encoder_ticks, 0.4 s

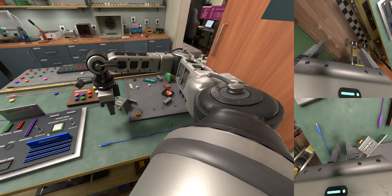R joints 76 60 -72 116 -94 98 4, 395 -247 103, 0 0 -100, 78 -63 0, 19. L joints 135 68 -106 94 -70 115 -152, 381 385 317, 0 0 -100, 0 -100 0, 110. Torso joints 414. Base. Head -55 40. Camera 89 -70 437, 44 -63 -64, -82 -57 0
2912,2725,1224,3364,977,3161,2088,19,3589,2821,847,3120,1246,3359,324,110,414,0,0,2048,1423,2502

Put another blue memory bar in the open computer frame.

2866,2957,1249,3439,1005,3111,1951,19,3589,2821,847,3121,1245,3359,325,110,414,0,0,2048,1423,2502
